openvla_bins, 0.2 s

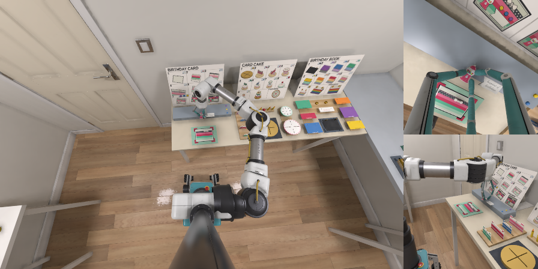R 2 -155 1055, 0 35 94, 100 -9 3, 22, tips 0 -18 199, 15 10 200, -13 10 199. Base. Camera 984, 0 -36 -93

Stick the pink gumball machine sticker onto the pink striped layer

128 126 123 128 128 128 10 128 128 128 128 128 128 128 128 128 128 128 128
